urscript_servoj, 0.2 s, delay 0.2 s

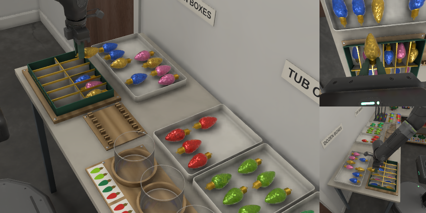R joints -24 47 96 0 37 23, 508 126 860, 0 0 -100, 0 -100 0, 19. Torso joints 490. Base. Camera 54 -1092 1722, 42 63 -66, 85 -53 4
servoj([-0.4127, 0.8198, 1.6671, 0.0059, 0.6498, 0.4077])
rq_move(210)
set_torso([0.490])
set_base([0.000, 0.000, 0.0000])

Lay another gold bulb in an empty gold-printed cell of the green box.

servoj([-0.4148, 0.8042, 1.8039, 0.0073, 0.5348, 0.4083])
rq_move(215)
